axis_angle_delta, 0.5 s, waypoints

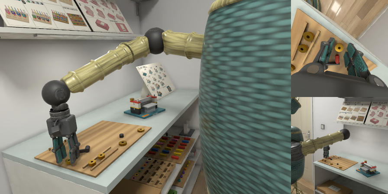R 580 315 42, 0 0 -100, 74 67 0, 40. Base. Camera -102 480 395, 76 -60 -24, -63 -77 -7

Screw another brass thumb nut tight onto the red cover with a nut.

position: 0.0 0.0 -1.0; rotation: 0.42 -0.84 -0.34 0.2
base: 0.0 0.0 0.0
